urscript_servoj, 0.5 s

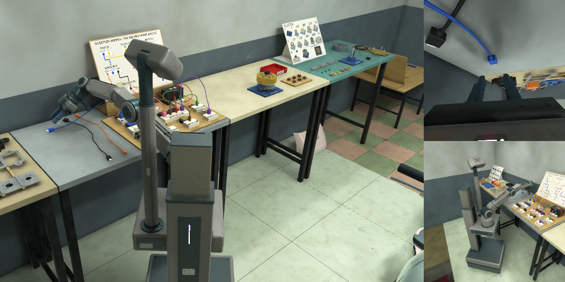R joints -47 61 7 34 43 71 100, 443 676 913, -37 67 -65, -87 -49 -1, 36. Torso joints 346. Base. Camera -1247 -33 1808, 86 -2 -50, 0 -100 4
servoj([-0.8137, 1.0627, 0.1180, 0.5918, 0.7487, 1.2323, 1.7467])
rq_move(172)
set_torso([0.346])
set_base([0.000, 0.000, 0.0000])

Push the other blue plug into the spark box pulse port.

servoj([-0.8199, 1.0899, 0.1267, 0.6117, 0.7548, 1.1949, 1.7225])
